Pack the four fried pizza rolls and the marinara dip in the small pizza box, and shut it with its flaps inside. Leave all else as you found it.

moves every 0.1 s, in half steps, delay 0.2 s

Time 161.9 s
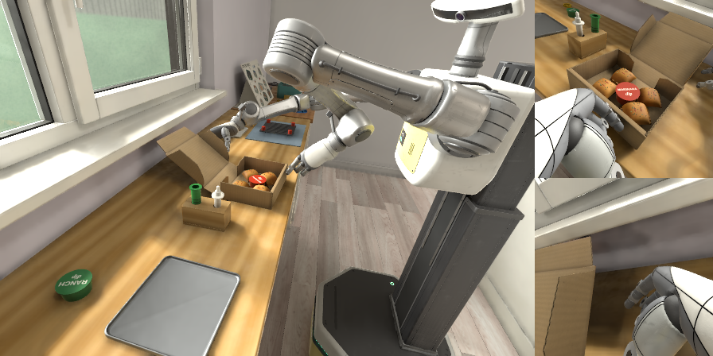C529 R457606486489560420403510521052t511504634i516599635m507547580r489544571e566562554 L536598456476574563575473561051t511496634i516403635m506453581r489457571e516507397

R492498456498500496500
R501488466499500484500
R506484477502498474500
R511482485505498467500t500499500 L502498498
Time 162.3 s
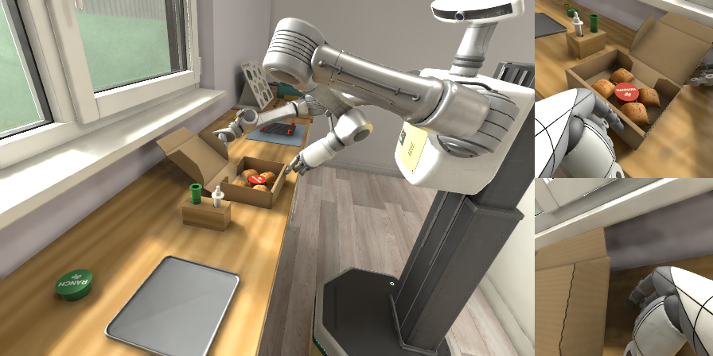C529 R455607477491557419403513521052t511504634i516599635m507547580r489544571e562562550 L535598456476574563574473561051t511496634i516403636m506453581r489457571e516507397

R515480487507498465500e468436481
R521478484507498465500e466440477
R527478482507498465500e472450476
R534482477509496465500e474454474
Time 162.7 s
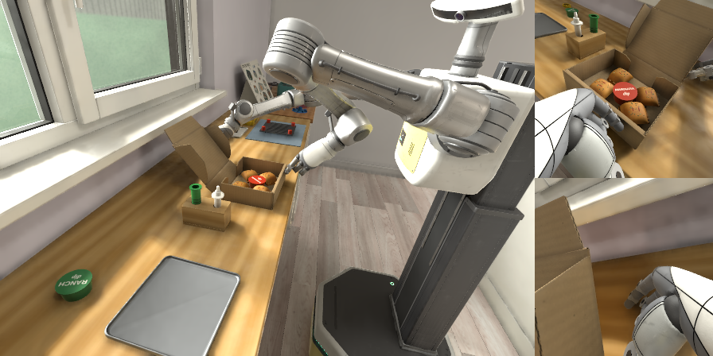C529 R458604474504560420408533520053t511504634i516599635m507547580r489544571e556549547 L535598456476574563575473561051t511496634i516403636m506453581r489457571e516507397

R538484475509496465500
R542486470511494469500
R544488470514492473500
R544490470516492475500t500497499
